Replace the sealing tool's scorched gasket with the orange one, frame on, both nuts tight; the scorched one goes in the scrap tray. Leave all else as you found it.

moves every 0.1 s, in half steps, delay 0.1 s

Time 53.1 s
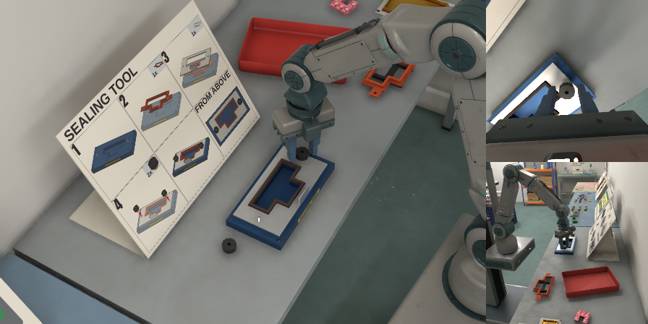C550 R521792498500600500598500519037e576680455

R500500500499624498500e495500494
R500500500502624499500
R501500502502622499500
R499500498500622500500
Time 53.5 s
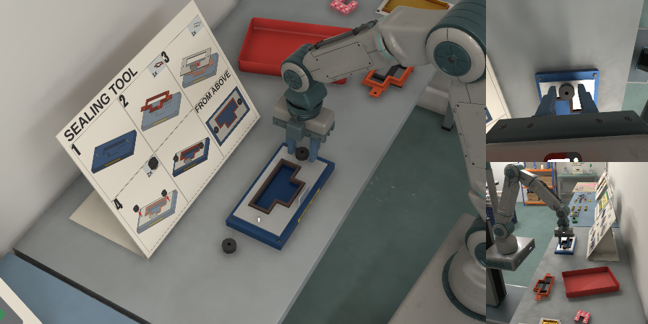C550 R521792498500600500583500444037e575680454

R500500500500622500500
R500500500502622499500
R500500500502614499500
R500500500500574500500
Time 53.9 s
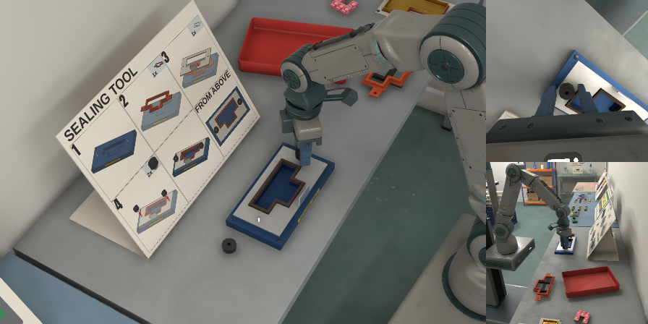C550 R521792498500600500499500400037e572681450

R501500502500528500500
hold
hold
R499500498500450500484
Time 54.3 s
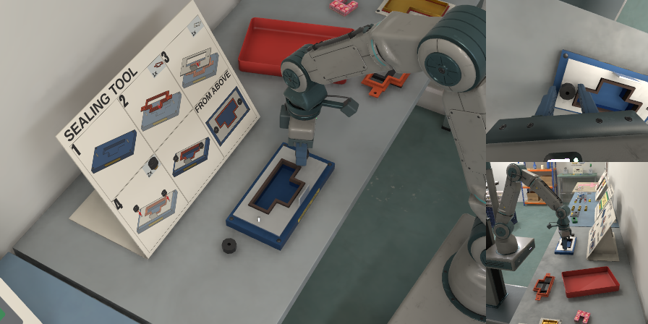C550 R521792498500600500487500401037e571681450

R500500500500400500500
R501500502500378500500
R500500500498378501500
R500500500498378501500
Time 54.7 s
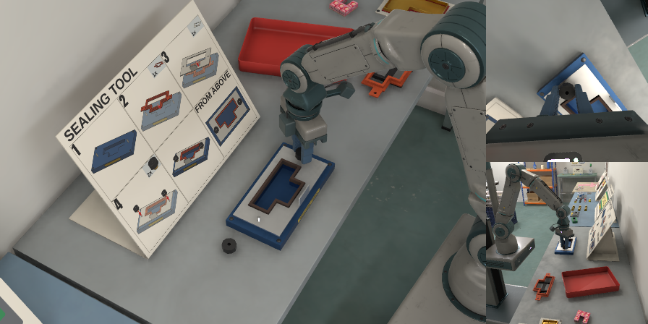C550 R521792498500600500561500421026e573681452

R502498499498378501500
R502498499498376501500
R502498499498376501500
R502498499498376501500
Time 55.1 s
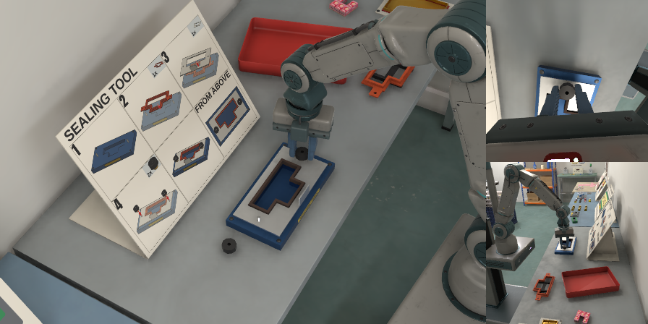C550 R521792498500600500599500488026e575680454

R502498499500378500500
R502498499500378503500
R502498499498378501500
R502498499500376500500
